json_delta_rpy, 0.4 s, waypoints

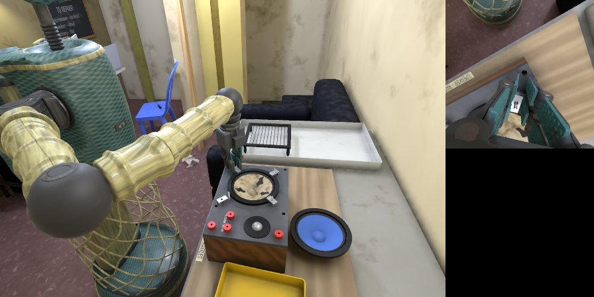R 636 -9 1021, 0 0 -100, 64 77 0, 15. Base. Camera 854 -664 1551, -30 78 -56, 95 31 -8

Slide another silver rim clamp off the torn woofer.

{"arm": {"position": {"x": 0.4, "y": 0.1, "z": 9.6}, "grip": 0.00}}
